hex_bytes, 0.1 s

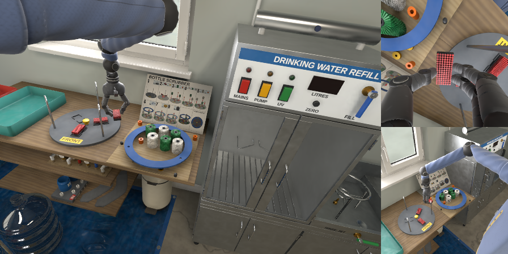R -345 626 992, 0 100 -1, -93 0 -36, 32, tips 0 -28 176, 15 26 178, -15 26 178. Base. Camera 760, 7 57 82, 99 -11 0

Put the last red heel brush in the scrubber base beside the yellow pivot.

70989980F7E980A763E34800800800800800800800800800800800800
